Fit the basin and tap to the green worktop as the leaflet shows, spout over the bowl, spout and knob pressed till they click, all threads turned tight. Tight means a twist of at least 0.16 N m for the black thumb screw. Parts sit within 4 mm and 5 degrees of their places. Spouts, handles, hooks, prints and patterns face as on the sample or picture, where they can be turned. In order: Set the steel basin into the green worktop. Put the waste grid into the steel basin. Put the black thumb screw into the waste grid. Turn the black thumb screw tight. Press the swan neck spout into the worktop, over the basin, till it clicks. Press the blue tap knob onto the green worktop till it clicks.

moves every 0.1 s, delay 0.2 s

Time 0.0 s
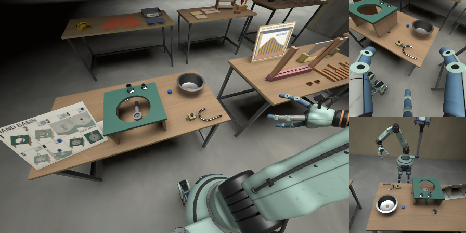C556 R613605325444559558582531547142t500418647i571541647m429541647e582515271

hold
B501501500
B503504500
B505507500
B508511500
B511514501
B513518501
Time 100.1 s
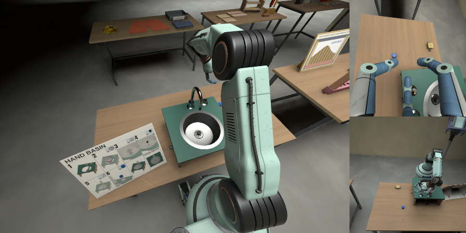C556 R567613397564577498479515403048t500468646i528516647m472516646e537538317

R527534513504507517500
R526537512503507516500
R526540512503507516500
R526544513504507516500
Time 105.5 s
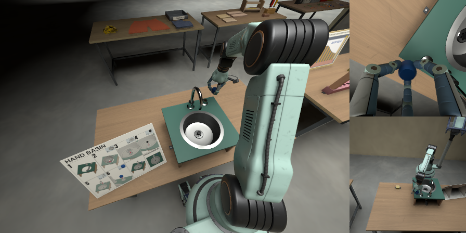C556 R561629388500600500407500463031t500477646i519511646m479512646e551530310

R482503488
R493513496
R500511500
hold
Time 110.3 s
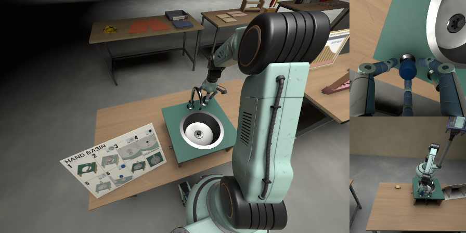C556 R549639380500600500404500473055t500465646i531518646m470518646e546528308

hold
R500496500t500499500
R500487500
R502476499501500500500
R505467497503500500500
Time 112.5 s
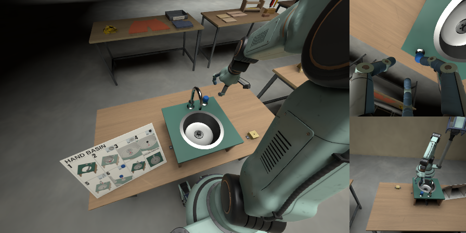C556 R562609373501594534404510474060t500462646i533519646m467519646e548510276

done
